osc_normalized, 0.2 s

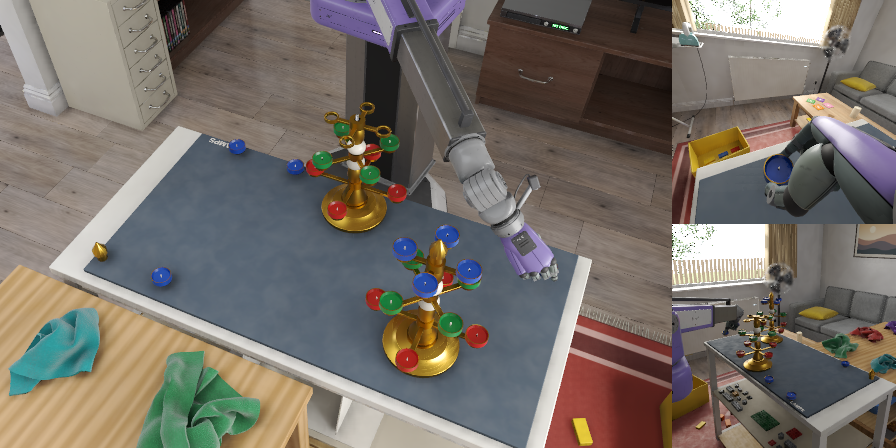R 497 701 71, -41 29 -87, 58 81 0, 18, tips 15 19 122, 15 71 123, 7 32 73, -8 28 66, -16 30 57. Base. Camera 1427 774 1163, -56 -35 -76, -53 85 0

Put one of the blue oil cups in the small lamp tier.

[0.035, -0.208, 0.249, 0.000, 0.000, 0.000, 0.95, 0.006, 0.036, -0.012, 0.009, -0.028, -0.007, 0.000, 0.000, 0.000, 0.000, 0.000, 0.000, 0.000, 0.000, 0.000, 0.000, 0.000, 0.000]
